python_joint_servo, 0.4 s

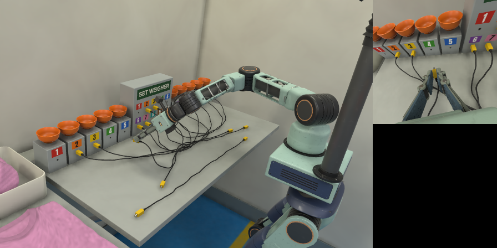R joints 31 90 82 116 -139 71 82, 611 235 911, 68 18 -71, 24 -97 -1, 13. Torso joints 388. Camera -142 1078 1518, 49 -76 -42, -81 -58 11
arm.servo_j([0.544, 1.572, 1.424, 2.025, -2.419, 1.239, 1.436])
arm.gripper.move(0.013)
torso.move(0.388)

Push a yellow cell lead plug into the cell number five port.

arm.servo_j([0.499, 1.608, 1.414, 1.822, -2.434, 1.286, 1.495])
arm.gripper.move(0.000)
torso.move(0.390)
